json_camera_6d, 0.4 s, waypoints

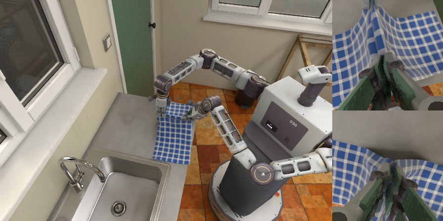R -27 21 1354, -5 73 69, 21 -66 72, 5. L 127 43 1324, -46 35 82, 19 -86 47, 3. Camera 2090, 1 -66 -75
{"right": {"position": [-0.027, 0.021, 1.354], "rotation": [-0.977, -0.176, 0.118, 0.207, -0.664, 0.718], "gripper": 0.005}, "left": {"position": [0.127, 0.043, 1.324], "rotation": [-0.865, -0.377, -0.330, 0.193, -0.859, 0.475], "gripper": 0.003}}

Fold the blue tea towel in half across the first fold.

{"right": {"position": [-0.012, -0.063, 1.333], "rotation": [-0.970, -0.221, 0.105, 0.222, -0.616, 0.756], "gripper": 0.005}, "left": {"position": [0.138, -0.029, 1.297], "rotation": [-0.882, -0.311, -0.353, 0.201, -0.928, 0.314], "gripper": 0.002}}
